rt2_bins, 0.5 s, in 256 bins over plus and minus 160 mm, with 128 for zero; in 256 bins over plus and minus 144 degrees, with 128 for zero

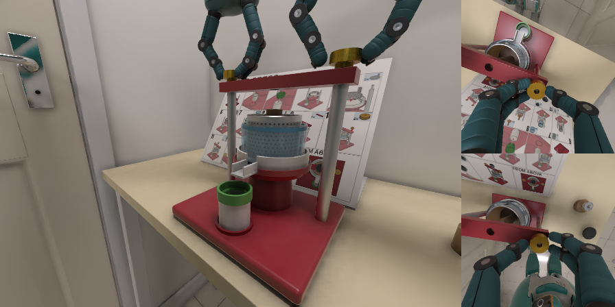R 423 73 235, 0 -1 -100, 10 -99 1, 31, tips 0 -24 145, 12 25 146, -12 24 147. L 446 241 235, -1 1 -100, -22 97 1, 21, tips 0 19 145, 12 -19 146, -12 -19 146. Base. Head 34 15. Camera 170 53 175, 80 55 -26, 56 -83 0

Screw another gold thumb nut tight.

0 127 128 128 128 128 170 189 128 127 128 128 128 128 128 128 128 130 128 127 127 128 86 245 128 123 125 128 132 126 128 132 126 128 128 128 128 128
